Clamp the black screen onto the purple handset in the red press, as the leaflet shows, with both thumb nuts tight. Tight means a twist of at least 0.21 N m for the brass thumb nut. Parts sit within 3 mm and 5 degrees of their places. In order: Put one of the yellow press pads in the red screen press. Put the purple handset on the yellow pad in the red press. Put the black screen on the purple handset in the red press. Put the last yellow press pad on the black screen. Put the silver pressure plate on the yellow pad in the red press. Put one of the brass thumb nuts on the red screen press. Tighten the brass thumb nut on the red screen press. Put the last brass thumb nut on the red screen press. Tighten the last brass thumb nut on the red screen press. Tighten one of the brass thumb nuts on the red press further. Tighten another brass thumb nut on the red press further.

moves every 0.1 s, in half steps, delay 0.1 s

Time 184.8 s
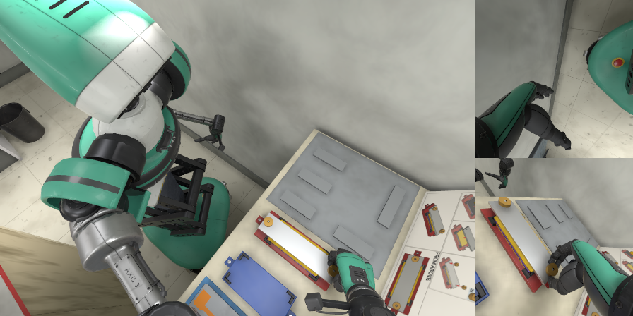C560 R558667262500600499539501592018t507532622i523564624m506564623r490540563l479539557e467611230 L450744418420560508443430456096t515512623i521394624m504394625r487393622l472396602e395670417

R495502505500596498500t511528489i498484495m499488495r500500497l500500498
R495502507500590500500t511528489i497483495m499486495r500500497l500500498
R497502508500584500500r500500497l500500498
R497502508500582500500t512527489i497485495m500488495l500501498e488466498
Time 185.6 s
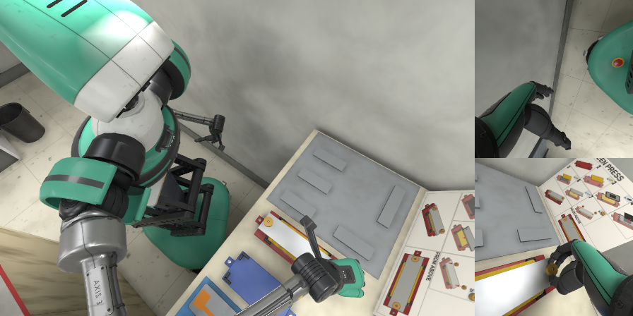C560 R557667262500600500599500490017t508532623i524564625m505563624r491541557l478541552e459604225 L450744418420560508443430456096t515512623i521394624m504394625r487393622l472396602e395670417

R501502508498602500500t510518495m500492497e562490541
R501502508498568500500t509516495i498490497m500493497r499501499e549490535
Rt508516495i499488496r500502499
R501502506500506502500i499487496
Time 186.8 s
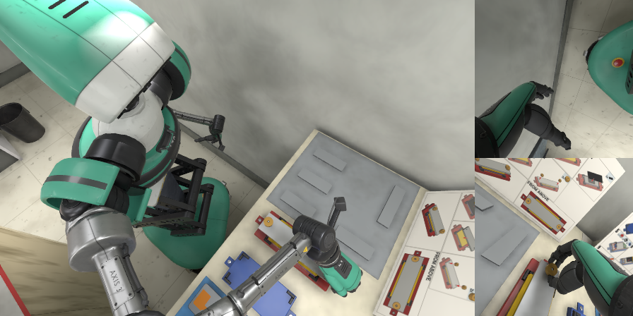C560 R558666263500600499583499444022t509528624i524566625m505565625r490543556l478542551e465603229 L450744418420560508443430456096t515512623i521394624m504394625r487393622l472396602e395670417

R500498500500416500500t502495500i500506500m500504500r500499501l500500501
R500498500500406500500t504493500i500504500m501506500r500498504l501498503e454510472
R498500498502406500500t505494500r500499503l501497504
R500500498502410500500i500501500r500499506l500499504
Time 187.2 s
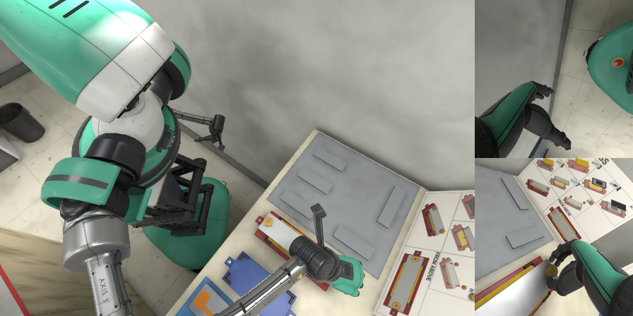C560 R557666263499600499600501498033t512523624i524572625m506571625r490542558l478541553e457605224 L450744418420560508443430456096t515512623i521394624m504394625r487393622l472396602e395671417

R500498498502414498500t502499500l500499502
R500498500502414498500r500500502l500500502
R498500500502410500500t500500501m500500501r500500502l500500502
R500500500502406500500r500500502
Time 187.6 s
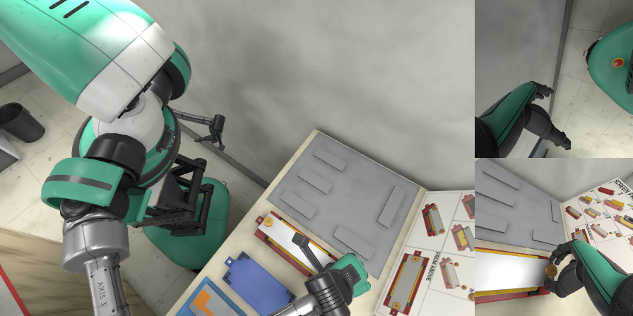C560 R557666263500600500583500556037t515521624i524572625m506572625r490541563l478540556e459610225 L450744418420560508443430456096t515512623i521394624m504394625r487393622l472396602e395671417

R500500500502402500500l500500502
R500500500502400500500r500500502
R500502500500398500500
R500502502500410500500r500499501l501500501
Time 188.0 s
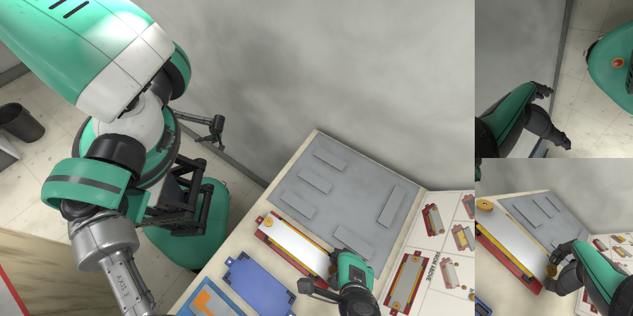C560 R558666263500600500528499596037t515521625i524572625m506573626r490541565l478540559e473615235 L450744418420560508443430456096t515512623i521394624m504394625r487393622l472396602e395671417

R499502504500446502500
R498502502500480502500
hold
hold
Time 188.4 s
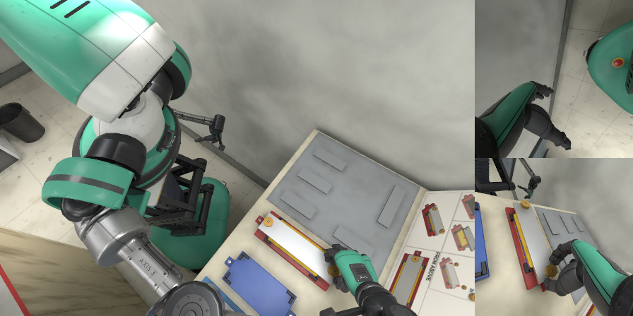C560 R558667263500600501495499600037t515521625i524572625m506572626r490540566l479540559e480616242 L450744418420560508443430456096t515512623i521394624m504394625r487393622l472396602e395671417

hold
R500502498498504500500t500502500m500498500
R500506498498508500500t500506500i500494501m500494500
R500506498500518500500i500490501
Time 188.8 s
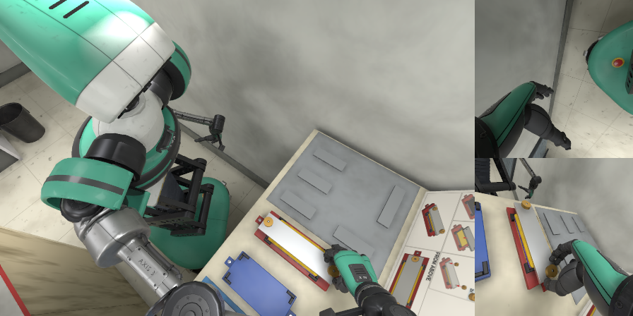C560 R558667263500600500497500600035t515522625i524572625m506572626r490540566l479540559e479616241 L450744418420560508443430456096t515512623i521394624m504394625r487393622l472396602e395671417

R500506500500532500500t500506500i500495500m500495500e473496469
R500506498500554502500t501500500i499493499m500494500
R498506498500574502500t503515496i498492497m500493497r500500499l500500499
R498506500500584500500t506527491i498486496m500488495r500500497l500500497
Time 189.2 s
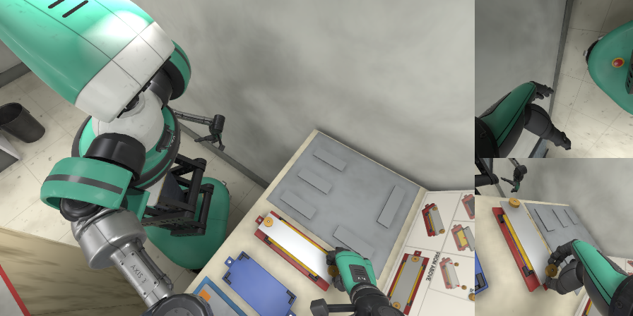C560 R558667263500600500525500597025t510525625i524564626m506564625r490540566l479540559e471615233 L450744418420560508443430456096t515512623i521394624m504394625r487393622l472396602e395670417

R496506501500588500500t509534488i498484495m499487494e429482450
R498504502500590498500t507527491i498487496m499489495r500500497
R498504502500590500500t507525492r500500497l501501498
R500504502500588500500t508523493i497489497m500490496l501501498
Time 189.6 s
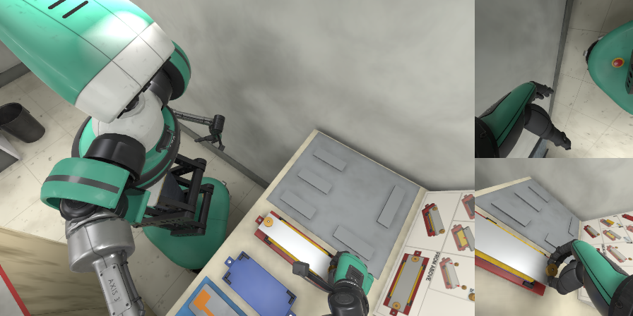C560 R558667263500600500576500565018t509529623i525562625m505563624r490540562l479540556e459611225 L450744418420560508443430456096t515512623i521394624m504394625r487393622l472396602e395671417

R500504502500582500500t507519494i498491497m500492496r500500497l501501498
R500504502500554498500t507517495i498492497m500493497r500500497l500500498
R500504502500524498500t507515496i498493498m500494498l500500498
Rt507514497r500501498l500500498
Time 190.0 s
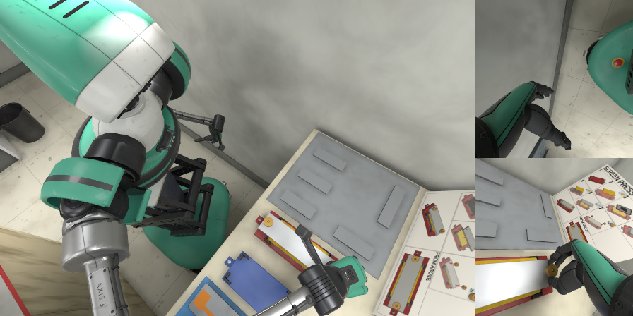C560 R558667263501600501597499524019t509529624i524562625m506563624r490540559l479541553e456609223 L450744418420560508443430456096t515512623i521394624m504394625r487393622l472396602e395671417

Rl500501498
Rt505512497i499494498m500495498
R500500502500496502500t502505499i500498499m500498499l500500501
R500494502500492502500t500500499i500501500m500501500r500499501
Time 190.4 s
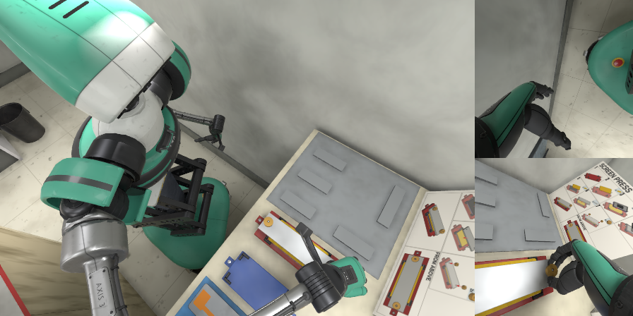C560 R558667263501600501597499523020t509528624i524563625m506563625r491541557l478541551e456609224 L450744418420560508443430456096t515512623i521394624m504394625r487393622l472396602e395671417

R500494502500482500500t500499500i500501500m500501500e504492503
R500494502500468500500t500499500i500502500m500502500
R498496500500446500500t500498500i500502500m500502500
R498500500500426500500t501496500i500506500m500505500r500500501e523530510
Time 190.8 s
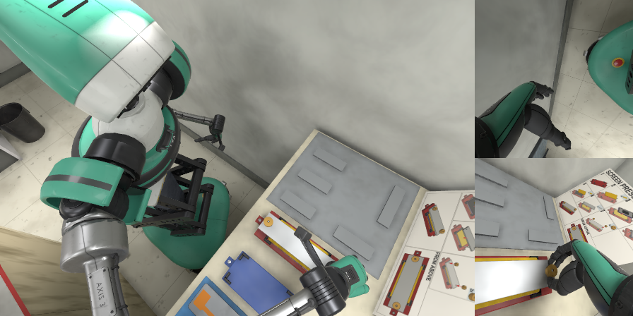C560 R558666263500600500592500539024t509526624i524565625m506565625r491540558l478541553e457609224 L450744418420560508443430456096t515512623i521394624m504394625r487393622l472396602e395670417

R500502498500410500500t503495500i500507500m500507500r500500503l501498503
R500502498500398500500t504497501r500500504l500499504
R500500500500392500500t504499500m501503500r500499503
R500502502502390500500t503500500r500500502l500500503
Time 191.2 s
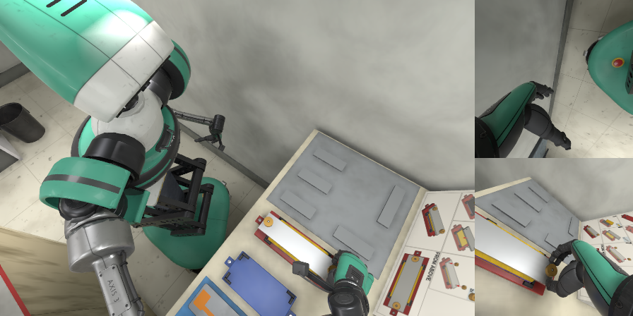C560 R557666263500600500549500587036t512521624i524572625m506572625r491540562l479540556e468615231 L450744418420560508443430456096t515512623i521394624m504394625r487393622l472396602e395670417

R500502502502410500500t502500500r500500502
R500502502500450500500l500500502
R498500500r499500502
Rl500500501
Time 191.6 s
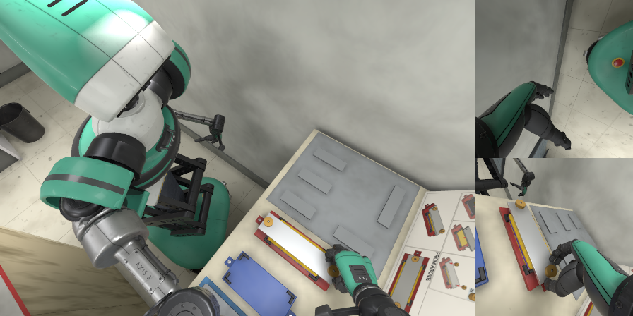C560 R558667263500600501501499600036t515521624i524572625m507573625r491540564l478540559e478616240 L450744418420560508443430456096t515512623i521394624m504394625r487393622l472396602e395670417

hold
Rr500501501
Rt500502500i500498500m500498500
R500502500t500507500i500492500m500493500
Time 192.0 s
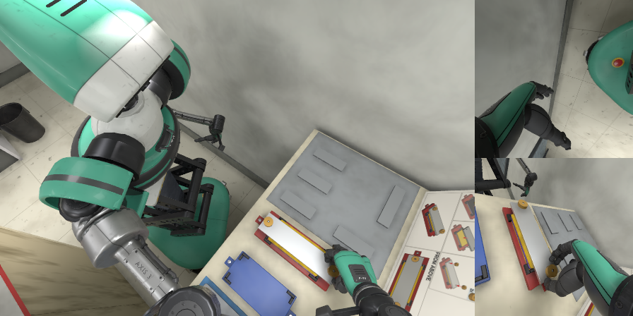C560 R557667263500600500501500600036t515521624i524572625m507573625r490540566l478540559e478616240 L450744418420560508443430456096t515512623i521394624m504394625r487393622l472396602e395670417

R500506498t500511500i500489500m500488500
Rt501503500i499499500m500499500
Rt501512497i499497499m499497498r500500498l501500498
R500506502500506500500t503524491i498492496m499492495r500500497
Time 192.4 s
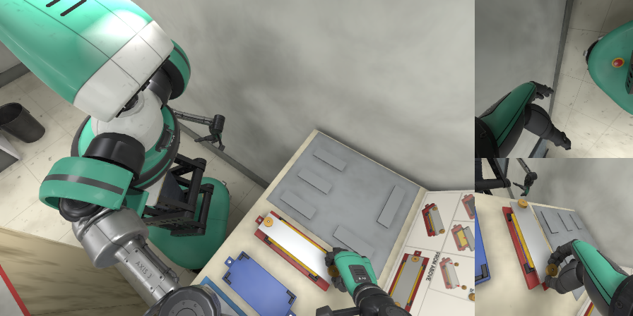C560 R557667263500600500501500600024t515527625i524565625m507566625r490540566l478540559e478616241 L450744418420560508443430456096t515512623i521394624m504394625r487393622l472396602e395670417

R500504502500518500500t504532487i498486495m499487494l501500497
R500504502500536500500r500500497e467496464
R499502504502548500500t504531487i498485495m500486495r500500497l500500498
R499502504502542500500l500500498
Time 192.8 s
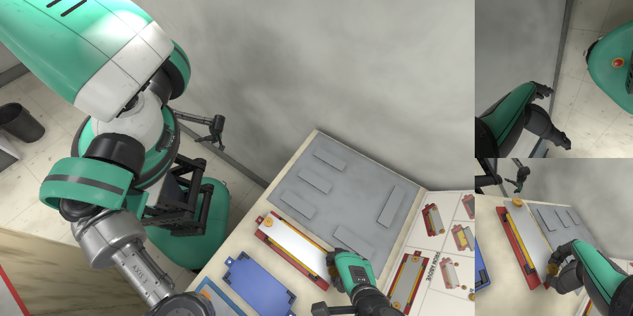C560 R557667262500600500518500598019t514530623i523564624m505565624r490540562l479540556e473616234 L450744418420560508443430456096t515512623i521394624m504394625r487393622l472396602e395670417

R501502504502528500500r500500497l500500498
Rl500501498
hold
Rt507531487r500501498l500501498
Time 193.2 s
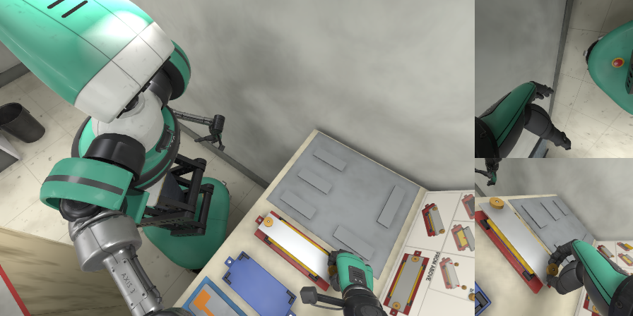C560 R557667263500600500534500594019t513530623i523563624m506565624r490540559l478541553e470616232 L450744418420560508443430456096t515512623i521394624m504394625r487393622l472396602e395670417

hold
R502504502500504500500
R502504502500534500500t507531487r500501499l500501499
R501504504500564500500
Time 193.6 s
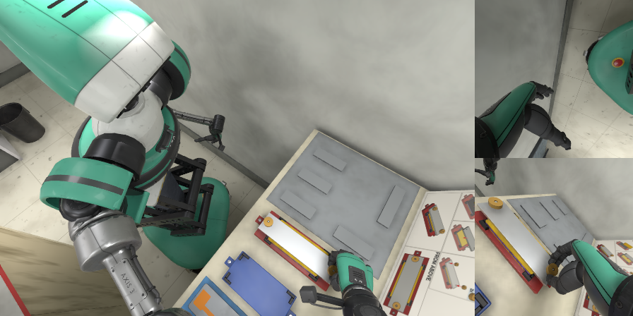C560 R557667263500600500542500591019t513530623i523563624m506564624r490541557l478541552e468615230 L450744418420560508443430456096t515512623i521394624m504394625r487393622l472396602e395670417

R501502504500556498500e458486471
Rt508531487m499486494r499501499l500500499
hold
Rt512531487r500501499
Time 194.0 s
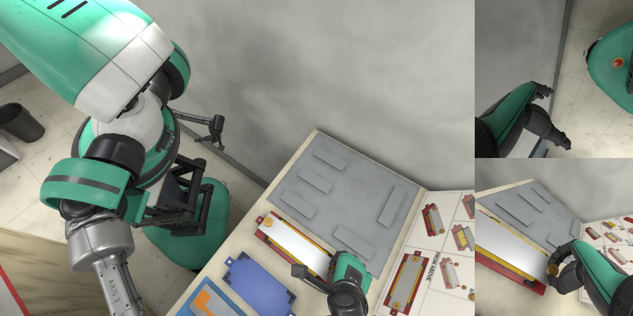C560 R557667263500600500562500578018t510530623i524562624m506565624r490542556l478542551e462614227 L450744418420560508443430456096t515512623i521394624m504394625r487393622l472396602e395671417

R504502503500504500500
R504502501500516500500
R504502503500528500500
R504502503500524498500
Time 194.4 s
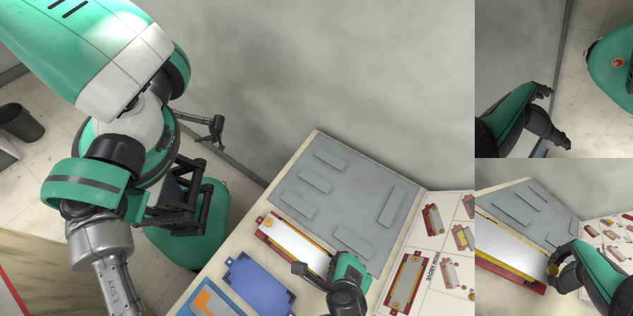C560 R557667263500600500569500572018t509530623i524562624m506565624r490543556l478542551e461613226 L450744418420560508443430456096t515512623i521394624m504394625r487393622l472396602e395670417

Rt514531487i498488496
R504502501502504500500
Rt516530487m500486494
hold
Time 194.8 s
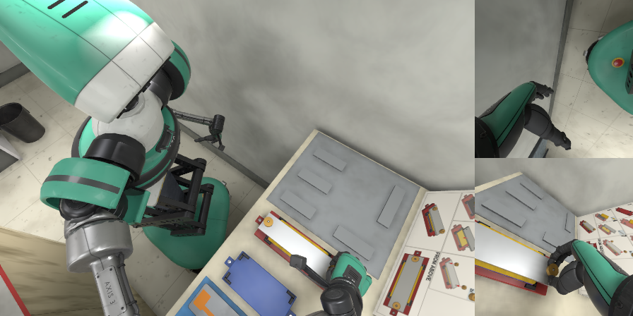C560 R557667263500600501572500569018t509530623i525561624m506565624r490543556l478542551e460613225 L450744418420560508443430456096t515512623i521394624m504394625r487393622l472396602e395670417

Rt513524492i497491497m500489496
R502500502t505510498i499497499m499496499
R502496502t499500500i500501500m499500500
R502486500t500499500m499501500
R500474502t501499500i500502500m500502500
R486468514498498500500t501499500i500502500m500503500
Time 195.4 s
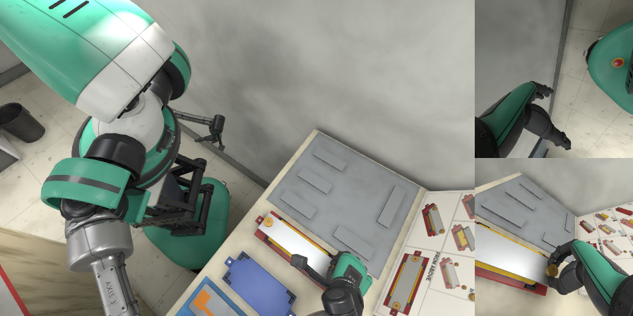C560 R558665263500600501573500569023t508527624i525563625m506566625r490543556l478542551e460612225 L450744418420560508443430456096t515512623i521394624m504394625r487393622l472396602e395671417

R467472529498494500500t501495500i500505500m500505500r500500501l500500501
R444482545500486500500t503492500i500509500m500508500r500500503l501499504
R428494557502482500500t504493501i499508501m500505501r500499504l500499503
R418500563500480500500t504496501r500498507l501498505e462494484
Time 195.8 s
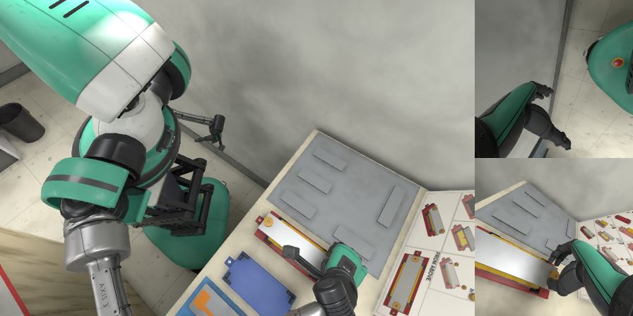C560 R549661270501600500568500573035t511522624i525570624m506573625r490542558l478541553e454612222 L450744418420560508443430456096t515512623i521394624m504394625r487393622l472396602e395670417

R416502567500478502500t503499500m501501500r500499504l500500503
R415500569500478502500t502500500i500501500r499501503l500500503
R415502569502478502500i500501500r500500502l500500502
R423502562502480500500r500499503
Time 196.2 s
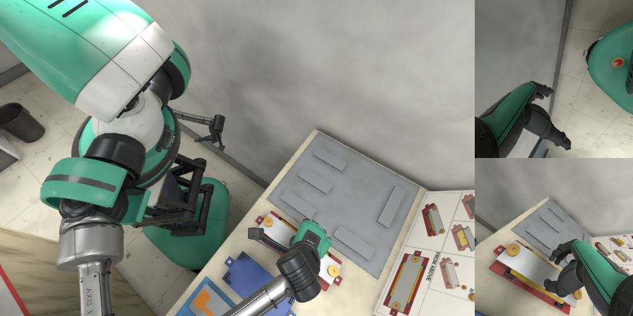C560 R532661283501600499557500582040t514519624i524574625m507574625r490542563l478540557e447611220 L450744418420560508443430456096t515512623i521394624m504394625r487393622l472396602e395670417

R432502554502482502500
R448500542502486502500l501500501
R464500531500490502500
R481500515
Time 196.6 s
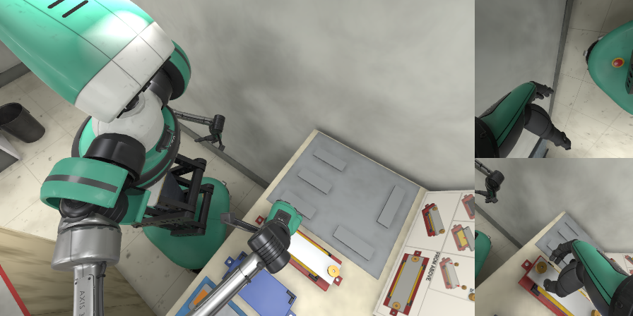C560 R519661294500600500547500588040t515519624i524574625m507574625r490540566l479540558e444612219 L450744418420560508443430456096t515512623i521394624m504394625r487393622l472396602e395670417

R493500505l500499501
hold
hold
R498514500
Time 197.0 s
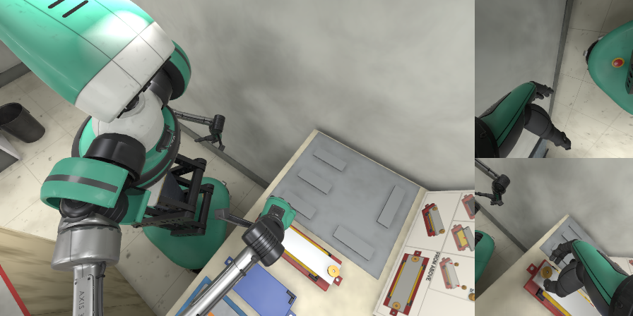C560 R518661295500600500546500589040t515519624i524574625m507574625r490540566l479539560e444612219 L450744418420560508443430456096t515512623i521394624m504394625r487393622l472396602e395670417

R496526499
R496532499
R498526500
R500514500
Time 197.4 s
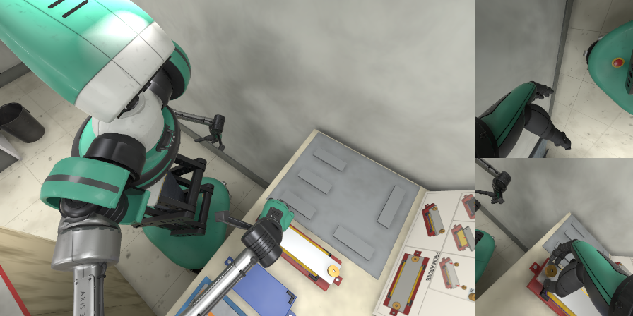C560 R517667295500600500546500589040t515519624i524574625m507575625r490540566l479539560e444613219 L450744418420560508443430456096t515512623i521394624m504394625r487393622l472396602e395670417

R500504500
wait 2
Rt500506500i500495500m500495500
Rt500511500i500489500m500489500
R500502500500500500500t500512500i500488500m500489500
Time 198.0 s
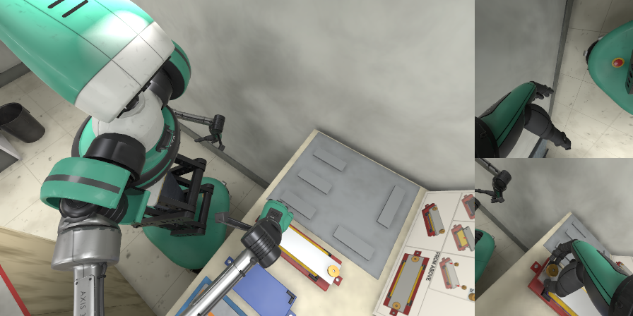C560 R517667295500600500546500589035t515522624i524572625m507572625r490540566l479539560e444613219 L450744418420560508443430456096t515512623i521394624m504394625r487393622l472396602e395670417

Rt501506499i499497499m500498499
Rt502517495i499494498m499493497r500500498l500500498
R502502500t503529489i498489496m499487494r500500497l501500497
Rt504532486i498486495m499484493
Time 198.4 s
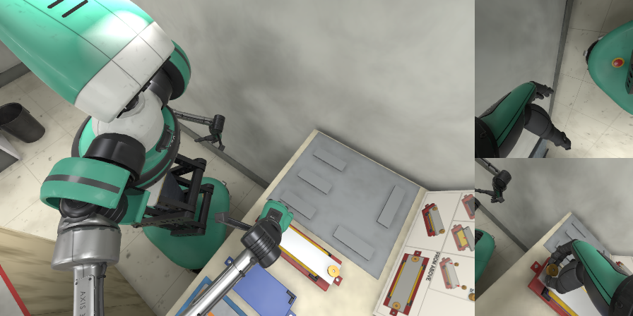C560 R517667295500600500546500589021t515529624i523564625m506566625r490540565l478539558e444613219 L450744418420560508443430456096t515512623i521394624m504394625r487393622l472396602e395670417

Rt504532487i498485495m499484494r500500497l501501497
R502500502500504500500r500500497
R502500502500514500500l500500498
R502500500500528498500t503532486r500500497l500500498
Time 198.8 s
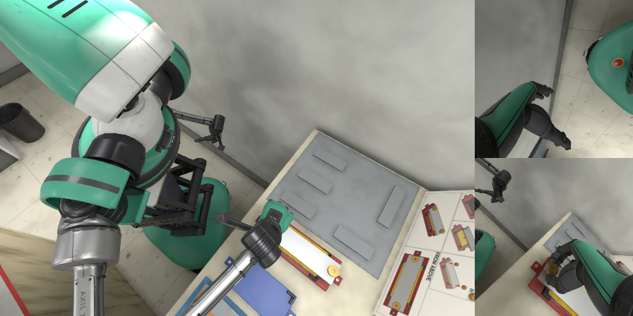C560 R517667295500600500547500588019t515530624i524562624m505564624r490540561l479540555e443613219 L450744418420560508443430456096t515512623i521394624m504394625r487393622l472396602e395670417

R500500500500546498500e479494494
R500500502500548498500t504531487i497487495r500501497l500501498
R502500502500534500500
R502500500500518500500t505529488l500501498
